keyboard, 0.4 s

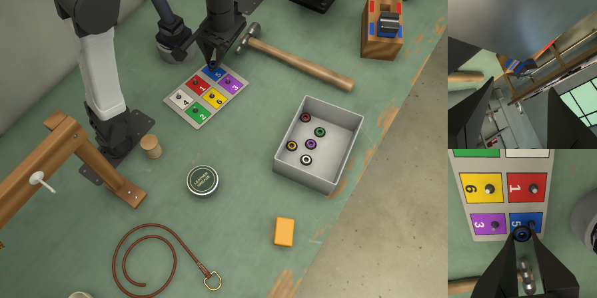R -65 649 549, -2 100 6, -84 -5 53, 25. L 255 557 717, 58 65 -49, 80 -56 21, 75. Camera 701, -5 90 44, 100 6 0

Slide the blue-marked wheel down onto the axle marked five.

R> a7 f6 w12 j2 x2
